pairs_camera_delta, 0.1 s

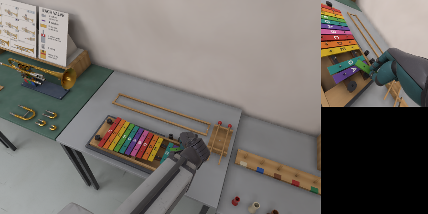R 103 187 1021, -3 61 79, -7 -79 61, 4, tips 16 40 120, 23 55 121, 7 63 123, -8 29 64, -18 31 57. Base. Camera 1000, 1 -65 -76

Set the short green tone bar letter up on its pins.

position x=-35 y=+5 z=-7 rotation rx=+0.6 ry=-12.7 rz=-13.8 grip=-4 thumb thumb_x=+1 thumb_y=+6 thumb_z=-2 index index_x=+0 index_y=+0 index_z=+0 middle middle_x=+0 middle_y=-6 middle_z=-2 ring ring_x=+0 ring_y=+0 ring_z=-1 little little_x=+1 little_y=+0 little_z=+0 | base forward=+0 left=+0 turn_left=+0.0
